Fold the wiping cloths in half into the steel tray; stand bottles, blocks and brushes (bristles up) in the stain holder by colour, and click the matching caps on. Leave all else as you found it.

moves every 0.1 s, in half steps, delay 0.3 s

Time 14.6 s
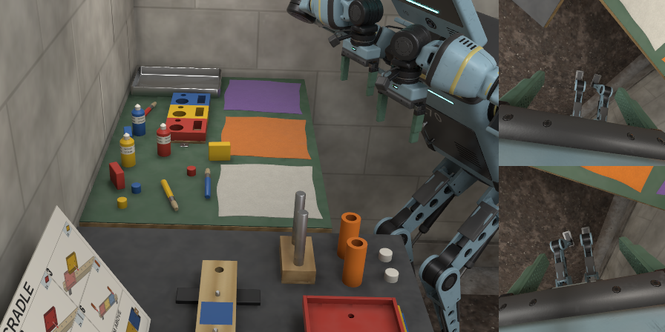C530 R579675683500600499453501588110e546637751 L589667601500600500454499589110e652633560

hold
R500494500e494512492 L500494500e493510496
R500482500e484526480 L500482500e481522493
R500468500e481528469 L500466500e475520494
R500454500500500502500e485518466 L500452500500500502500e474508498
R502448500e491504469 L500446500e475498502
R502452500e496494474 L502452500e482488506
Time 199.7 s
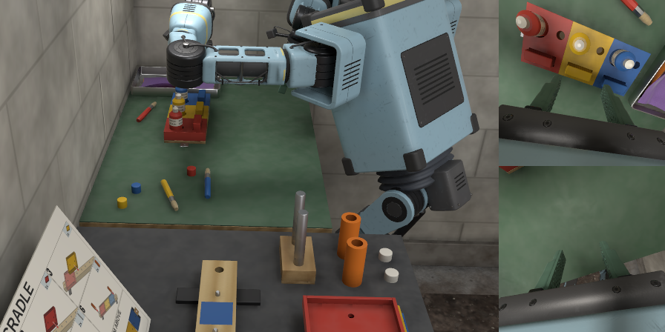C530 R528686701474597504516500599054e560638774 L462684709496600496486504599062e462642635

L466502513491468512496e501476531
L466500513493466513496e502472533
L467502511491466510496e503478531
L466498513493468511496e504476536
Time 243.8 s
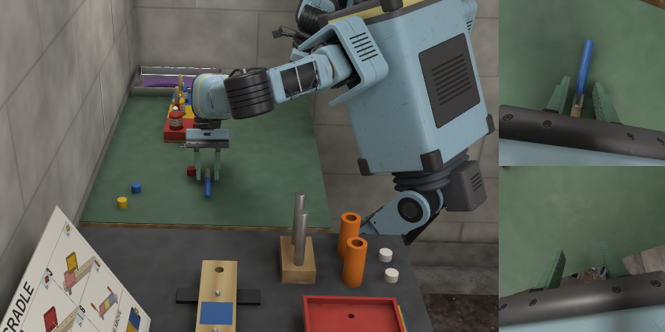C530 R532686703474597504516500599054e571638773 L476715617503586449400500495036e501637579

L500504500
L500506500
hold
hold
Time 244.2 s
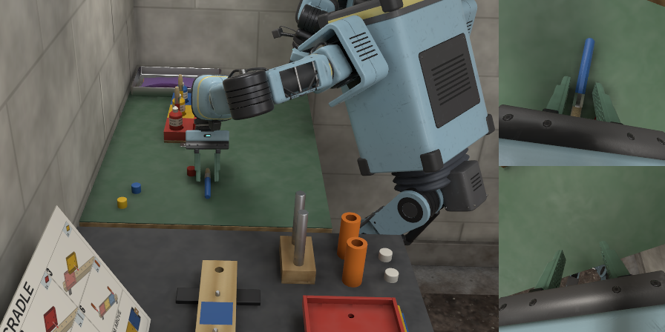C530 R532686703474597504516500599054e571638773 L476717617503586449400500495036e501638580

hold
hold
hold
hold
hold
L502502500
hold
L500500500
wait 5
L500500500500500500464
hold
hold
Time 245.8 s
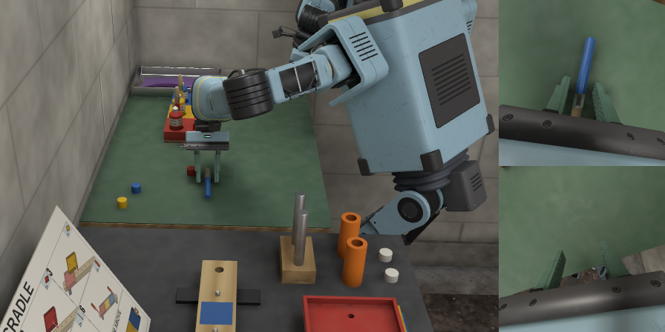C530 R532686703474597504516500599054e571638773 L476717617503586449400500495036e500638580

hold
hold
hold
L500492500
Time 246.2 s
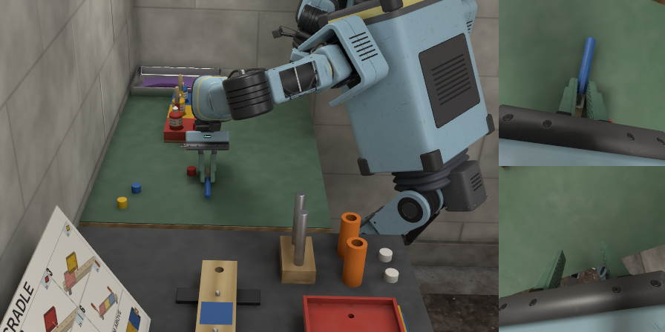C530 R532686703474597504516500599054e571638773 L476717617503586449400500495015e500638580

L502482500
L501466502
L499454504
L499446504
L500444508
L497446520503496505500
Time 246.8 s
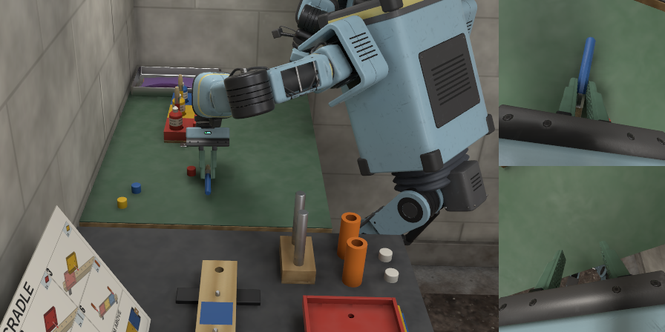C530 R532686703474597504516500599054e571638773 L476713618503586449400500495015e501636579

L494450535508490510500
L490454553513486513500
L486458567518482519500
L484458574520480521500
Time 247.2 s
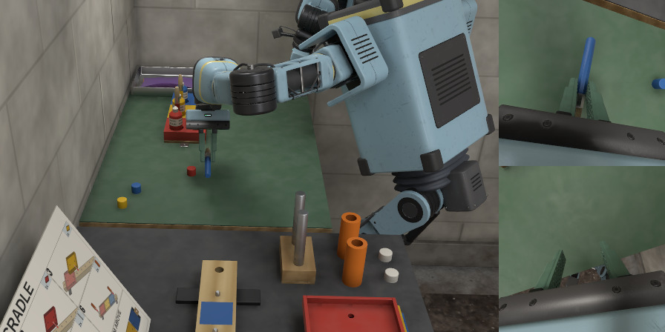C530 R532686703474597504516500599054e571638773 L476701620502586450400499494015e503634578

L484458574520480521500
L484458574522480522500
L484460576521480523500
L486460577520480521500
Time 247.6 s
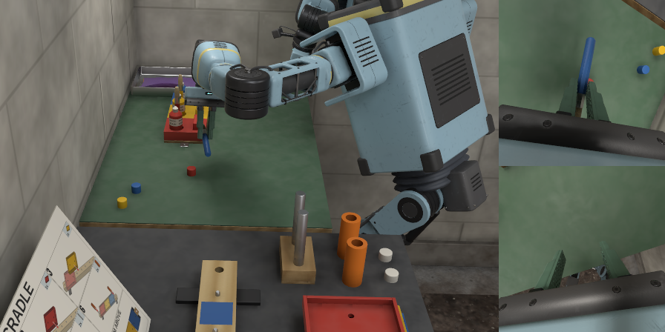C530 R532686703474597504516500599054e571638773 L473691633496592461403488481015e499638581

L484460576522480522500e462520547
L484464574522480522500e467508546
L487468573520480521500e467502546
L489474573520480521500
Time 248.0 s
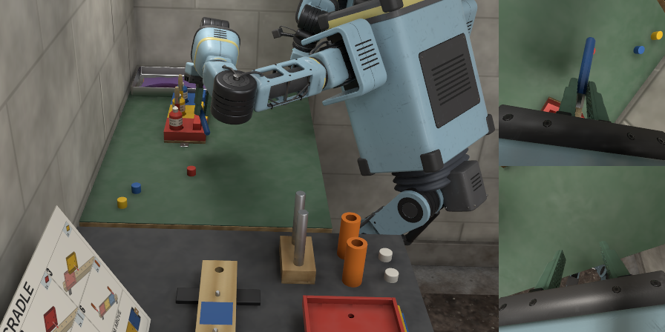C530 R532686703474597504516500599054e571638773 L470682650486596474410477464015e491644589

L489478573522480522500
L491482574522480522500e474500547
L491486574522480522500e477488552
L491486572522480522500e480482551
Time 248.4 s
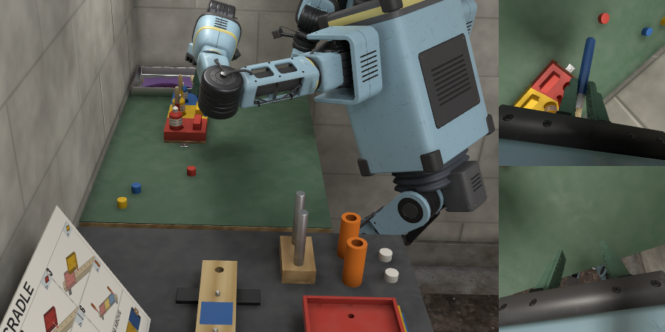C530 R532686703474597504516500599054e571638773 L468675666473595486421470446015e484645600

L493488572522480522500e480480549
L493486572522480522500e482476551
L491484572522480522500e485470556
L491486572520480521500e486468558
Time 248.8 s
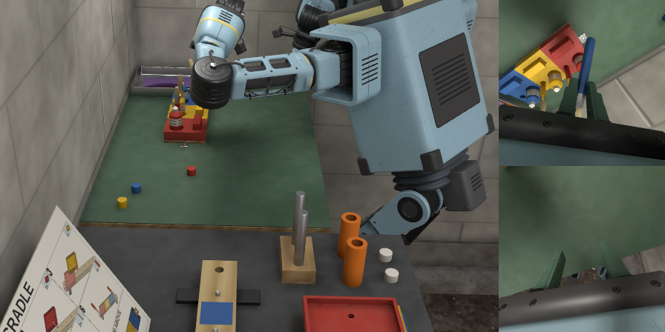C530 R532686703474597504516500599054e571637773 L466671682460591495436468430015e479644611

L492486570520480521500e490464561
L494484570522480522500e493464564
L494484570521480523500e495470567
L492484570521482523500e498468567
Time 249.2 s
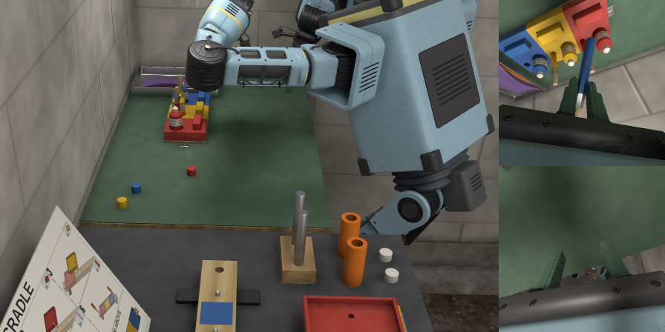C530 R532686703474597504516500599054e571638773 L464668698446584501453471416015e475638624

Re500498500 L492486570520482521500e504462569
L491488566520480519500e508466572
L489490563520480521500e510470570
L481502555518484519500e511478558
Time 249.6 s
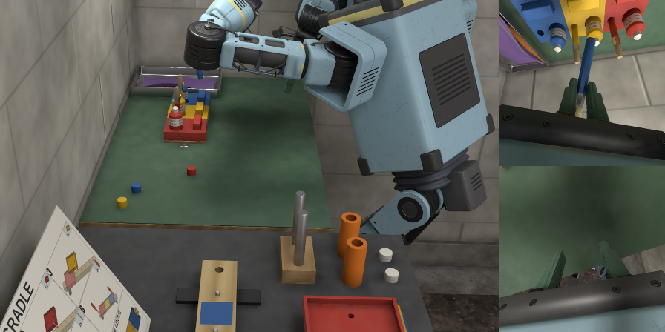C530 R532686703474597504516500599054e571637773 L462664713432573504471478407015e474630638

L474516547515488516500e507500549
L468528540513488513500e504516544
L467532537513488513500
L470538530510490511500
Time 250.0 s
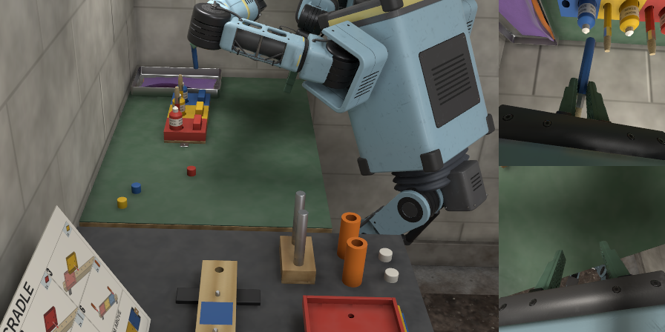C530 R532686703474597504516500599054e571637773 L459663727421561503488489401015e476623653

L476538523508492508500
L487540513
L495542505501500502500
L500544500
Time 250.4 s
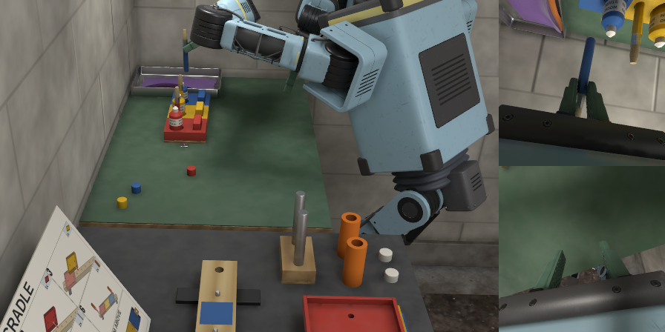C530 R532686703474597504516500599054e571637773 L453670735415553501497497400015e477628661

L500544500
L500542500
L502540500
L500530500
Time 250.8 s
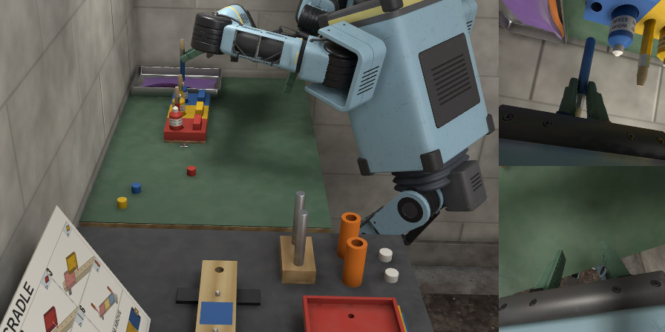C530 R532686703474597504516500599054e571637773 L451679737414551501499500400015e477633664

L500518498
L500508498
hold
L500500500
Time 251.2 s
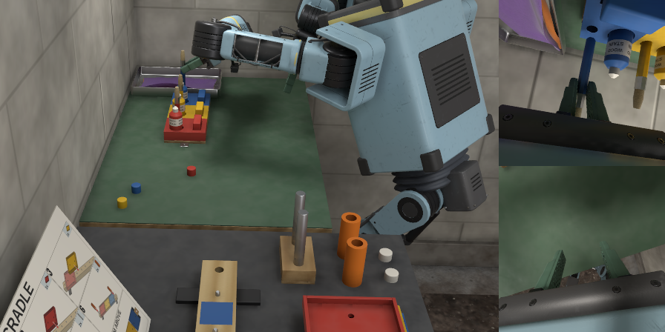C530 R532686703474597504516500599054e571637773 L451687737414551501499500400015e477638665

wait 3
L500502502
L501504502e501498504
L501508502500500498500e501496504
L501508502
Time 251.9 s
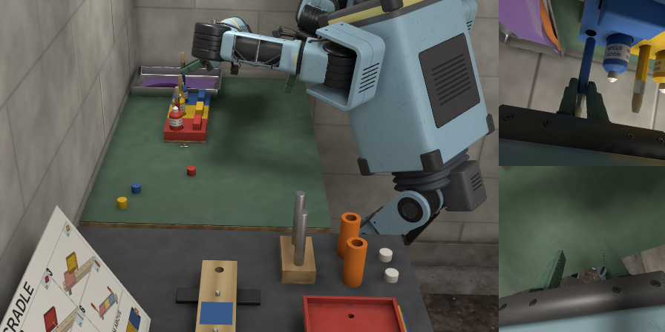C530 R532686703474597504516500599054e571637773 L451688737414551501499500400015e477639665

L500508500
L500510500
L500508500
L500508500
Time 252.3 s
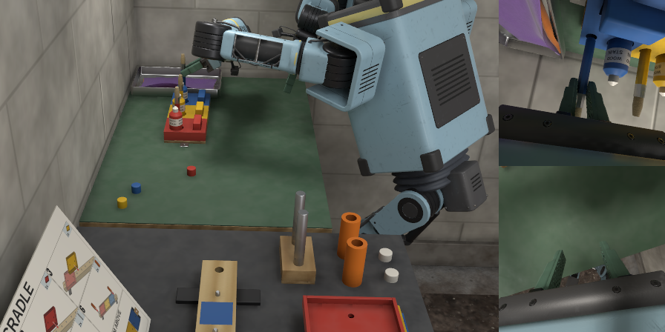C530 R532686703474597504516500599054e571637773 L451690738414552501499500400015e477638666

L500510500
L500510500
L502508500
L500508500
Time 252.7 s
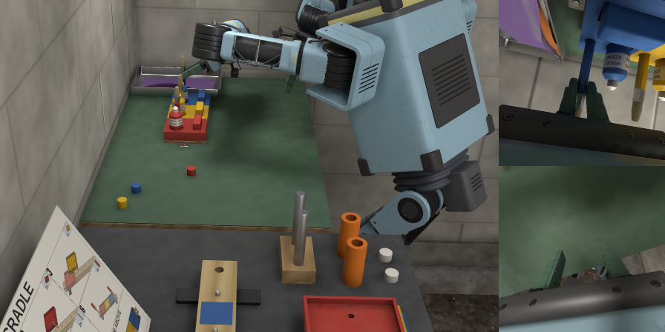C530 R532686703474597504516500599054e571637773 L451692737414552501499500400015e477639666

L500510500
L500508500
L500508500
L500508500
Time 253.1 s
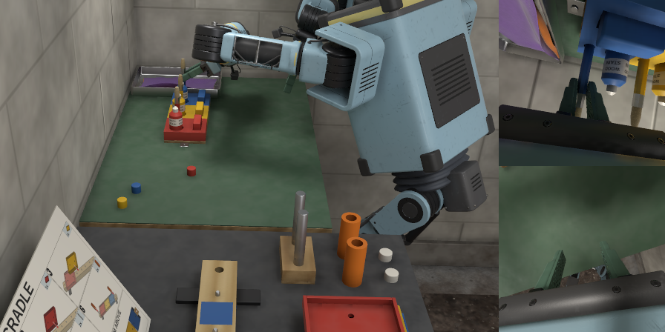C530 R532686703474597504516500599054e571637773 L451694737414552501499500400015e477640667

L500508500
L500510500
L500510500
L500510500
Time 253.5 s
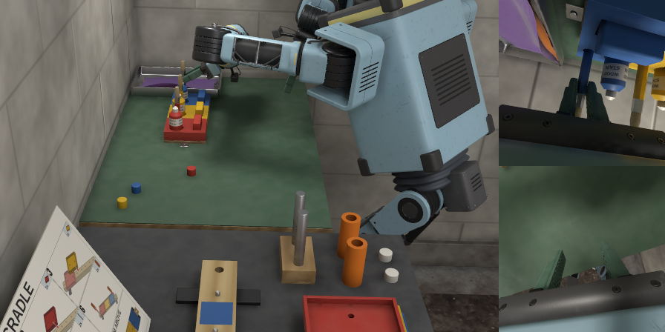C530 R532686703474597504516500599054e571637773 L451695738414552501499500400015e477642667

L500508500
L500508500
L500500500
hold
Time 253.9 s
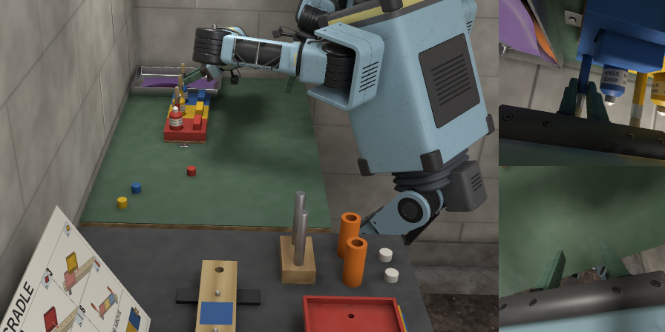C530 R532686703474597504516500599054e571637773 L451697738414552501499500400015e477643667

hold
hold
hold
hold
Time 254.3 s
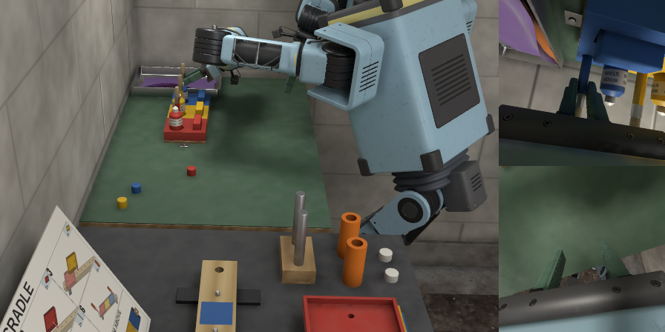C530 R532686703474597504516500599054e571637773 L451697738414552501499500400015e477643667

L500500500500500500510
L500500500500500500509
hold
hold
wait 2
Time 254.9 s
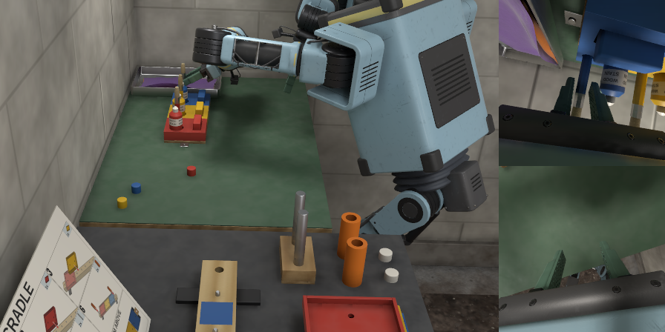C530 R532686703474597504516500599054e571637773 L451697738414552501499500400024e477643667

hold
hold
L504498499
L508494500500500498500
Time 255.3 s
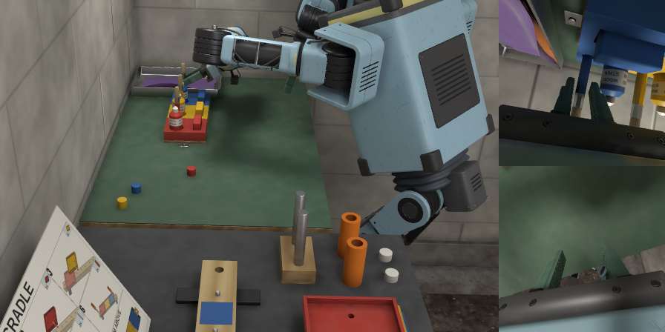C530 R532686703474597504516500599054e571637773 L451697738414552501499500400024e477643667

L516490500501500496500
L523486499500500492516
L525484498500502490500
L526482496499502487500
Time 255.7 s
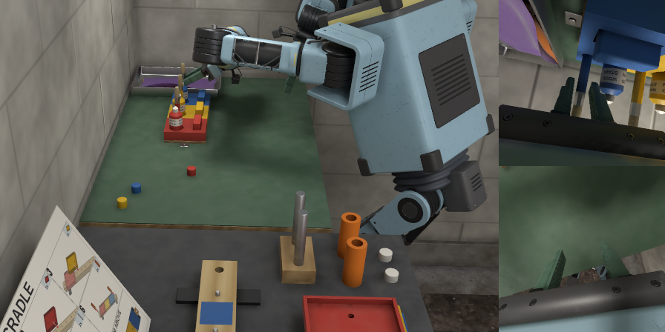C530 R532686703474597504516500599054e571637773 L452697738415553501499500400024e477643667

L525480491496508481500
L522476487496514472500
L522472485497518469500
L523472483495518468500
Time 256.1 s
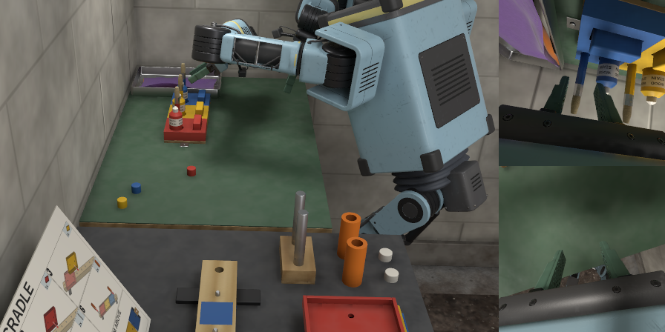C530 R532686703474597504516500599054e571637773 L458693737420560502497500400040e477641666

L523474481495518468500
L523476479495518470500
L519478472494520474500
L515482462493524478500
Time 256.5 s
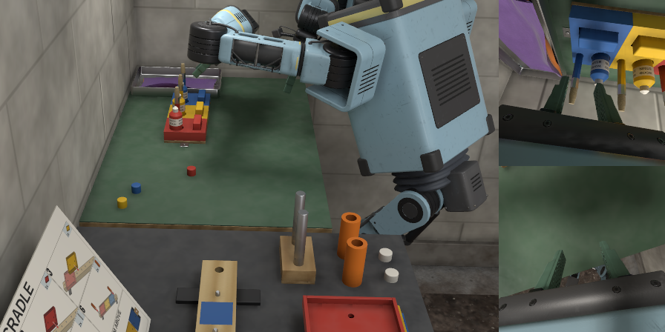C530 R532686703474597504516500599054e571637773 L463687733437577509484499401040e475636656

L511486453490528483500
L507492444488532489500
L506494440488532491500e504496429
L505496437488532491500e508494430
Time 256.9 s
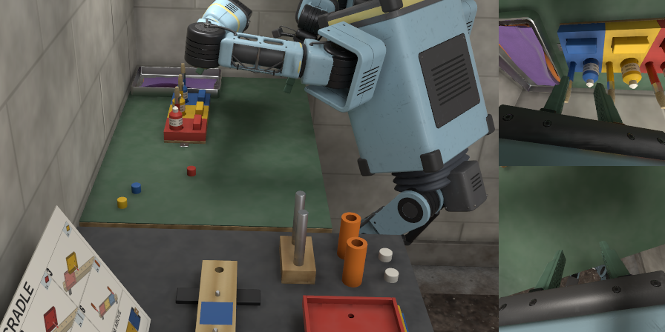C530 R532686703474597504516500599054e571637773 L467683726454587515467498406040e474634644

L505496437488534491500
L504496439488534491500
L505494437488532491500
L505494437488532491500
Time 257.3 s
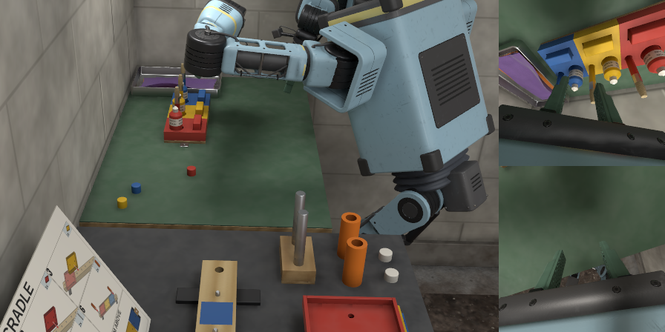C530 R532686703474597504516500599054e571637773 L468681713464592517445493417040e475633629

L505496437488534491500
L505496437488534491500
L505496435488532491500
L503498433488532491500
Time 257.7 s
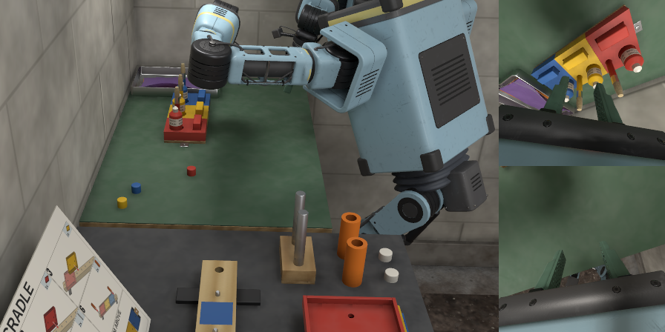C530 R532686703474597504516500599054e571637773 L469680699474595516425491434040e478634615

L500502428488532491500
L499504424490528491500
L496510419491524494500
L494514414491522494500
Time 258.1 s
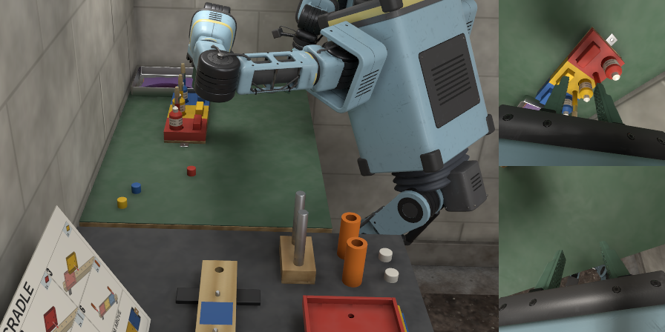C530 R532686703474597504516500599054e571637773 L470680685484598513411492456040e483637603

L492516410491522494500
L491518407491522494500
L491520406491520494500
L491520407493520494500e552522453
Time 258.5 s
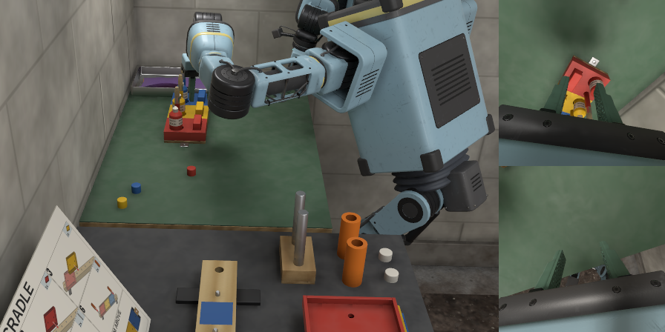C530 R532686703474597504516500599054e571637773 L468682667491599509404494474040e491641590

Re499504498 L491520409493522496500e551524459
L492522414491520496500e548520464
L493528426493516496500
L495540443495512497500
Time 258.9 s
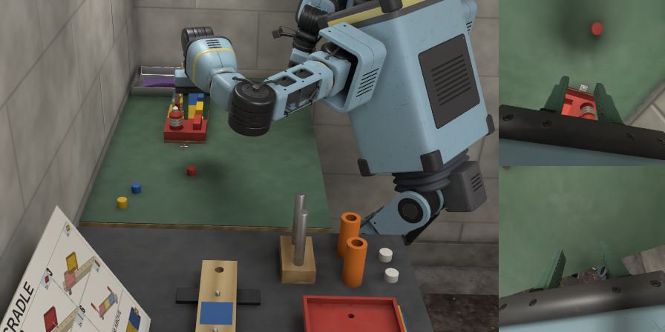C530 R532686703474597504516500599054e571638773 L466686646497600505401497489040e503645578

L498546467
L500552484498502500500
L500554492
L499550494500500500500e509506498
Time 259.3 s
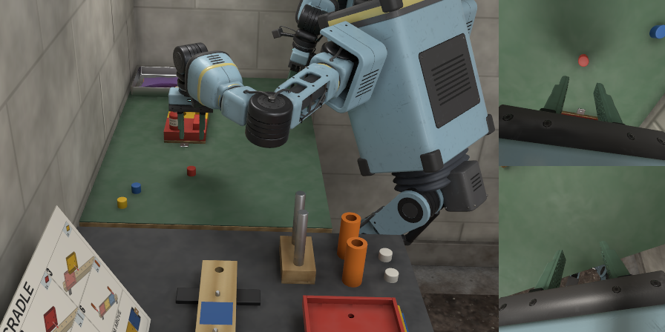C530 R532686703474597504516500599054e571638773 L465693632499600501400499501040e512648571

L499536494
L499524496
hold
hold
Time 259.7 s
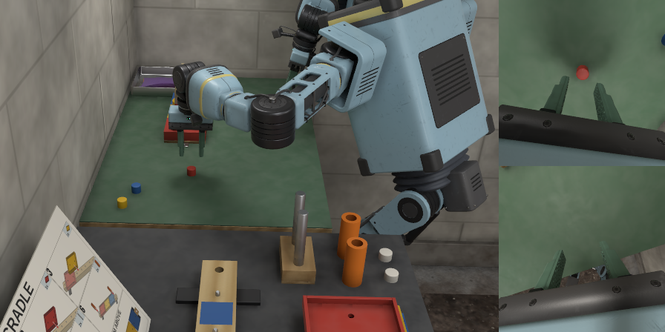C530 R532686703474597504516500599054e571638773 L465705630500600500400500501040e514648570

L502500500
hold
L500502500
L500506500
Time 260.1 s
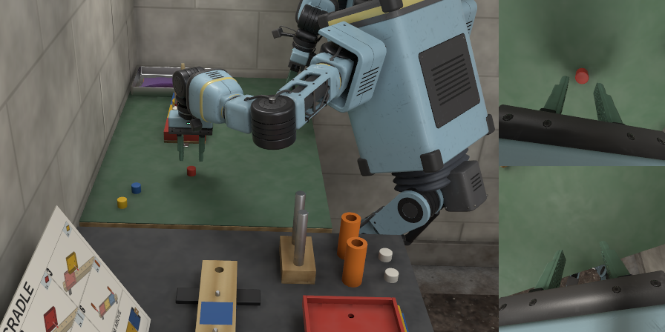C530 R532686703474597504516500599054e571638773 L465707629500600500400500501040e514649569

L500510500
L500520500
L498528500
L498532500500500498500
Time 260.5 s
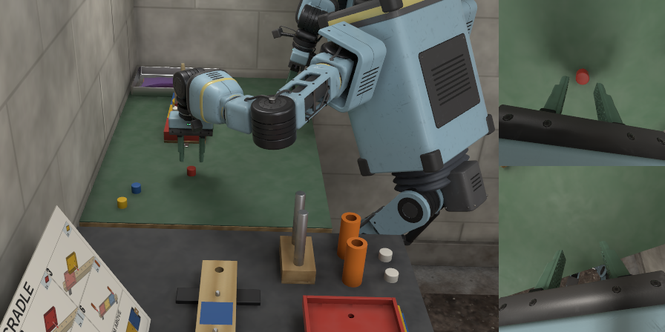C530 R532686703474597504516500599054e571638773 L465708629500600500400500501040e514649569

L500530500
L500522500
L500514500
L500506500
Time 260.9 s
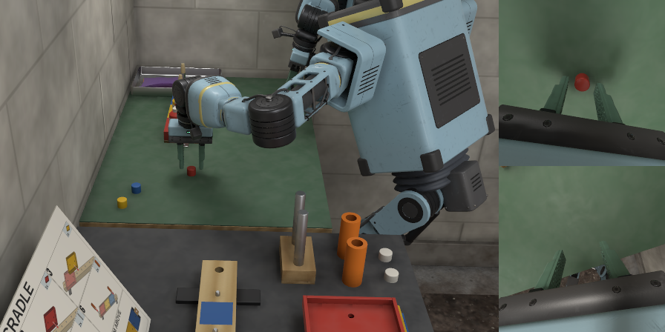C530 R532686703474597504516500599054e571638773 L465714629500600500400500501040e514648570

L500502500
hold
hold
L500500500500500500460
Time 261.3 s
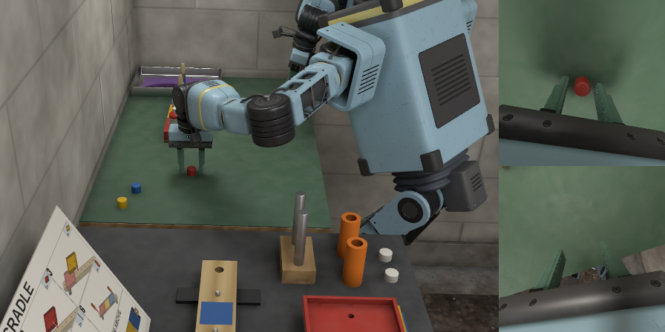C530 R532686703474597504516500599054e571638773 L465716629500600500400500501040e513648570

hold
hold
hold
hold
hold
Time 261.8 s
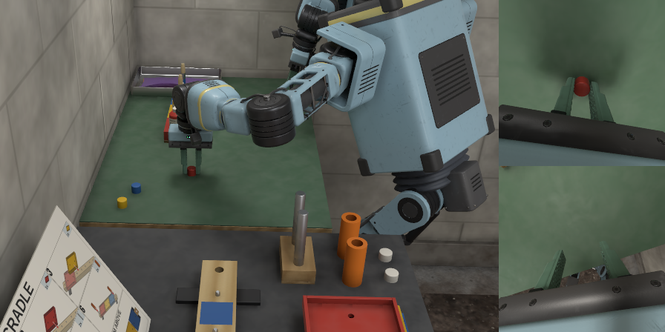C530 R532686703474597504516500599054e571638773 L465716629500600500400500501023e513648570

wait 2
L500490500
L500478502
L500460502e505504497
L500446502e505508497
L499438504e500504500
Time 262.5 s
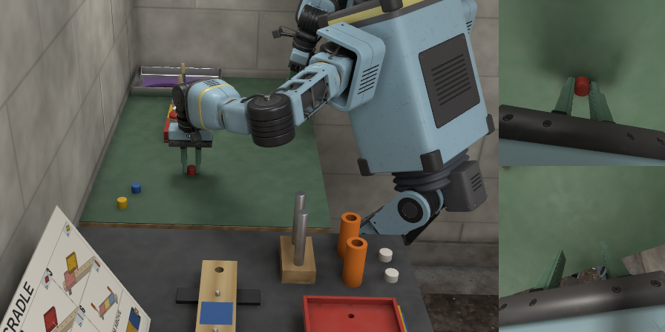C530 R532686703474597504516500599054e571638773 L465715629500600500400500501022e513648570

L499436506e493500504
L496438516
L492446527
L484454543
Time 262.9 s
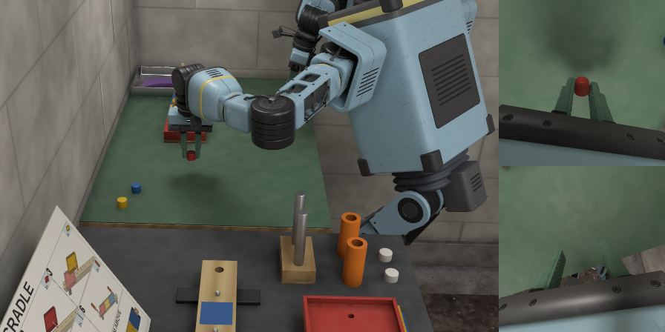C530 R532685703474597504516500599054e571638773 L465703630500600500400500501022e514649570

L480460559500500502500
L478466569
L474470574
L474470576
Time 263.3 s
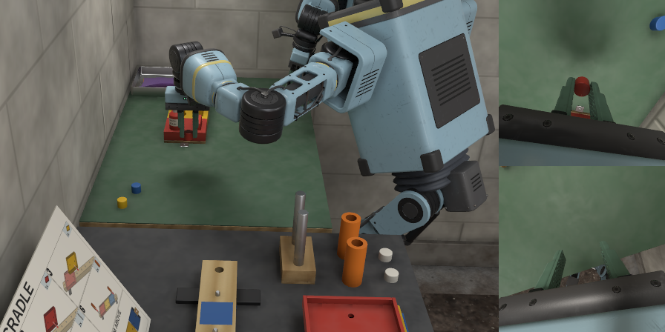C530 R532686703474597504516500599054e571638773 L462691637500600500400500501022e508647573

L474470576
L474470576
L474470576
L477474573e458474564
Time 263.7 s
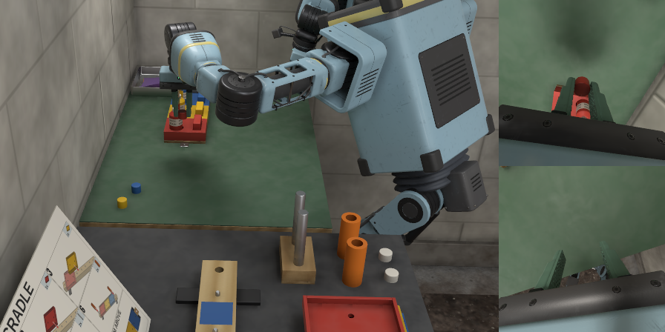C530 R532686703474597504516500599054e571638773 L457684654500600500400500501022e495643585

L478480569e465476560
L484496558e472486549
L494516544e481498537
L499524531e486498523
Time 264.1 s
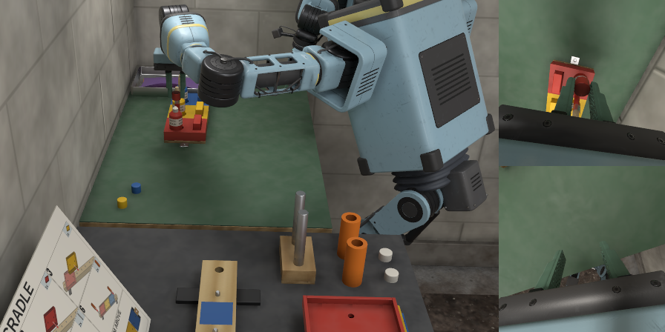C530 R532685703474596504516500599054e571637773 L452678670500600500400500501022e485638599

L499528522
L499530512
L501528506
L502522500
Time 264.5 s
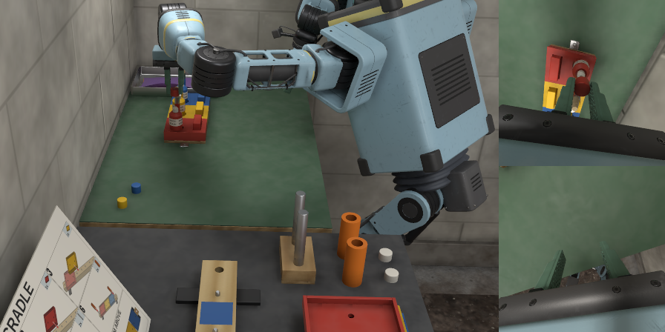C530 R532686703474597504516500599054e571638773 L450681679500600500400500501022e481636607

L500514498
hold
hold
hold
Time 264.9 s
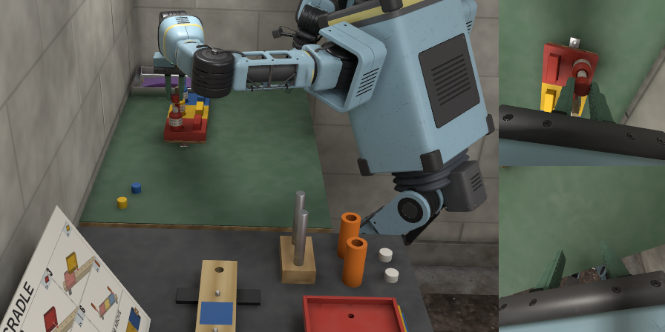C530 R532686703474597504516500599054e571638773 L450687680500600500400500501022e480637608

L500502500
L500506500
L500510500
L500512500
L500510500
